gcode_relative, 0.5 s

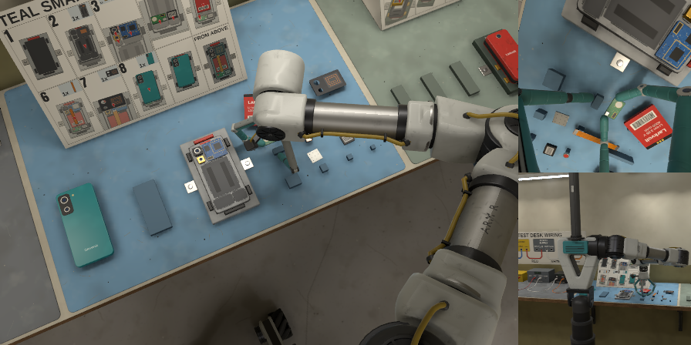R 500 -288 -21, 0 0 -100, 100 -3 0, 41, tips 0 -27 167, 24 13 167, -24 13 167. Base. Camera 115 -80 993, 33 -14 -93, -42 -91 -1

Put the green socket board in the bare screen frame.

G91 G1 X0.0 Y0.0 Z0.0 A0.0 B0.0 C0.0 S25.4
M100 (thumb) 0.0 1.8 -0.5
M100 (index) -3.0 -0.6 -1.1
M100 (middle) 2.9 0.0 -0.2
